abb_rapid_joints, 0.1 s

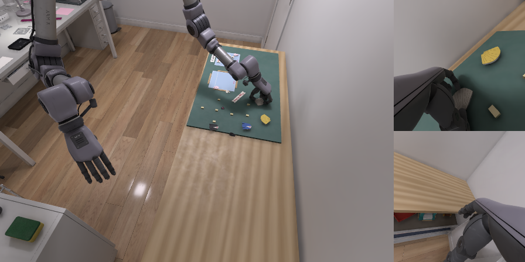R joints 1 26 110 22 -73 9, 486 -386 1040, 0 0 -100, 100 0 0, 96, tips 15 -12 123, 26 105 124, 5 106 125, -16 106 122, -40 102 103. L joints 10 13 59 -10 -37 38, 505 436 831, 0 0 -100, -86 -51 0, 26, tips 15 -19 109, 23 -75 110, 5 -44 68, -11 -41 60, -27 -38 55. Torso joints 720. Base. Camera 937 -381 1654, -46 40 -79, 63 78 3
T_ROB_R: MoveAbsJ [0.9,25.9,110.3,21.7,-72.6,9.2], vmax, fine, tool0;
T_ROB_R: g_MoveTo 96.0;
T_ROB_R: Set_thumb [15.0,-12.1,123.1];
T_ROB_R: Set_index [25.9,105.4,124.4];
T_ROB_R: Set_middle [5.0,106.3,125.3];
T_ROB_R: Set_ring [-16.1,106.2,121.7];
T_ROB_R: Set_little [-39.7,102.0,103.2];
T_ROB_L: MoveAbsJ [10.0,12.6,59.1,-9.8,-37.5,38.3], vmax, fine, tool0;
T_ROB_L: g_MoveTo 25.5;
T_ROB_L: Set_thumb [15.2,-18.6,108.9];
T_ROB_L: Set_index [23.4,-74.6,109.8];
T_ROB_L: Set_middle [5.0,-43.7,68.2];
T_ROB_L: Set_ring [-11.5,-40.5,60.3];
T_ROB_L: Set_little [-27.1,-37.5,55.3];
Set_torso [719.6];
Set_base [0.0,0.0,0.0];

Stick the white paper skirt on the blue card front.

T_ROB_L: MoveAbsJ [9.5,12.9,61.3,-9.2,-39.2,37.8], vmax, fine, tool0;
T_ROB_L: g_MoveTo 10.6;
T_ROB_L: Set_thumb [16.2,-23.1,108.0];
T_ROB_L: Set_index [23.4,-71.1,108.9];
T_ROB_L: Set_middle [5.0,-43.7,65.2];
T_ROB_L: Set_ring [-11.5,-41.5,58.3];
T_ROB_L: Set_little [-27.1,-38.5,53.3];
Set_base [0.1,0.0,0.0];
